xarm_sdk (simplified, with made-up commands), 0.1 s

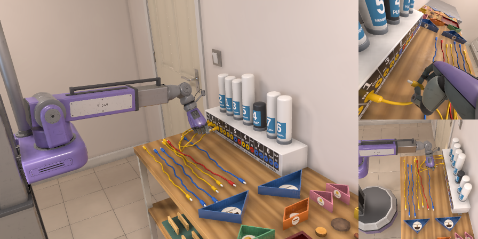R 713 -2 62, 30 20 -93, -13 -96 -25, 0, tips 18 36 105, 19 57 103, 7 33 70, -8 29 64, -17 31 56. Base. Camera -2 -1341 767, 37 85 -38, 89 -44 -11
arm.set_servo_cartesian([713.3, -2.3, 62.0, -164.9, -15.3, -11.9])
arm.set_gripper_position(0)
arm.move_thumb(17.7, 36.4, 104.9)
arm.move_index(19.4, 56.8, 102.8)
arm.move_middle(7.0, 32.7, 69.8)
arm.move_ring(-7.8, 29.1, 64.1)
arm.move_little(-17.0, 31.0, 56.3)
base.move(0.0, 0.0, 0.0)

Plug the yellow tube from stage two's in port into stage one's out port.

arm.set_servo_cartesian([733.8, 18.5, 47.9, -163.7, -15.5, -6.3])
arm.move_thumb(21.6, 63.2, 79.9)
arm.move_index(24.6, 35.1, 84.1)
arm.move_middle(7.0, 32.4, 69.8)
arm.move_ring(-8.0, 29.4, 62.9)
arm.move_little(-16.5, 31.0, 57.3)
